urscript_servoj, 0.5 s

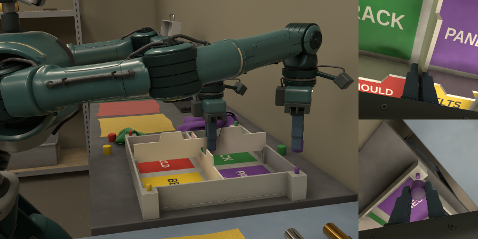R joints 99 31 -93 57 -84 95 -123, 599 -252 125, 0 1 -100, -50 -87 -1, 23. L joints 97 2 -97 75 99 -87 72, 469 -57 70, 0 1 -100, 0 -100 -1, 3. Torso joints 307. Base. Camera 202 -1032 401, 18 95 -25, 98 -20 -4
servoj([1.7252, 0.5363, -1.6243, 0.9996, -1.4625, 1.6599, -2.1542]) # right
rq_move(203) # right
servoj([1.6944, 0.0313, -1.6860, 1.3022, 1.7199, -1.5099, 1.2561]) # left
rq_move(247) # left
set_torso([0.307])
set_base([0.000, 0.000, 0.0000])

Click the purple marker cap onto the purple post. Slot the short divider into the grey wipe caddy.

servoj([1.7250, 0.5368, -1.6242, 0.9992, -1.4624, 1.6597, -2.1551]) # right
rq_move(255) # right
servoj([1.6672, 0.0273, -1.6979, 1.2990, 1.6994, -1.4878, 1.2534]) # left
rq_move(254) # left
